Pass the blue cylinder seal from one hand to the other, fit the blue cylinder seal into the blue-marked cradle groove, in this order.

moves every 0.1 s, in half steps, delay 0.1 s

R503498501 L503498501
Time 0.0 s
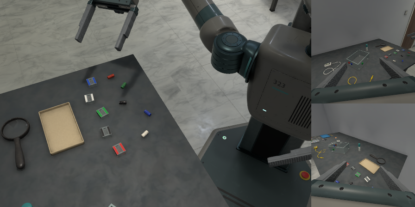C550 R458653428468545417410513542128e525662545 L557640307408539498495494600128e650685277

L492498515499502498500
L479498538499504496500
L460500567496508495500
L446500588496512493495
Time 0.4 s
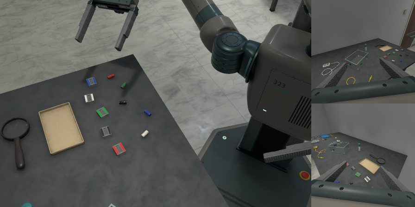C550 R458653428468545417410513542128e525662545 L553640312409540499497495600128e646683277

L438504602494514489500
L434504609494516489488
L431506612494516487500
L429508615494518487488e392456536
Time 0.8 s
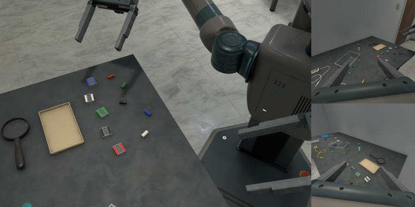C550 R458653428468545417410513542128e525662545 L543641329411546505505498600110e634676279

L429512615494518487500
L431516614494520487488
L431520612494520487500
L431524612493520485488
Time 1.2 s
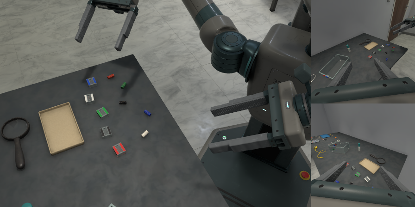C550 R458653428468545417410513542128e525662545 L530643349417553513516501599086e615668286

L431528612493520485500
L432532610493522483488
L433538607493524483500e412490568
L435544607493526483488e415498571
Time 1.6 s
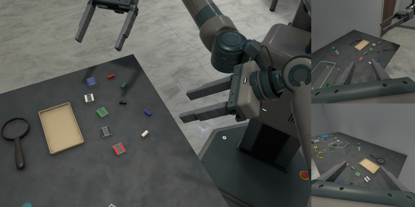C550 R458653428468545417410513542128e525662545 L517649369425562521529503596062e599663297

L437554604493526483500e432486564
L439562599490528482488e445476557
L443572592490528480500e456466552
L448582586489530478488e463454549
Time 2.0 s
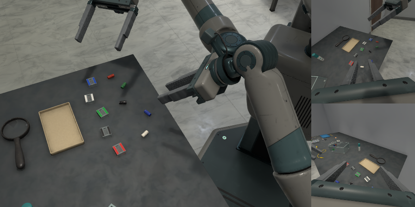C550 R458653428468545417410513542128e525662545 L505659387437572528545504589038e586660308

L453594576491530478500e466466546
L461604563491532478500e465482547
L471606547491530480500e465504543
L479600532492528482500e468518537
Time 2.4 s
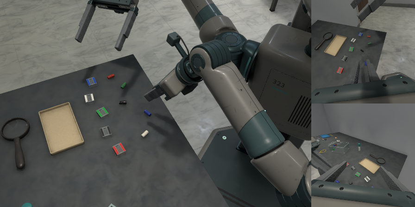C550 R458653428468545417410513542128e525662545 L497677401454582534561502579026e580654317

L487586519494520487500
L495570510
L500546506
L503522501
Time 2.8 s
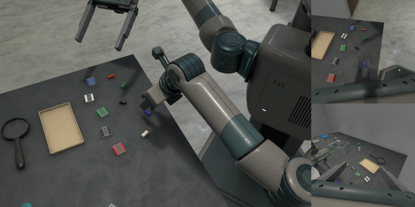C550 R458653428468545417410513542128e525662545 L494693404464586535570500571026e575660322

hold
hold
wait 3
L504494501
hold
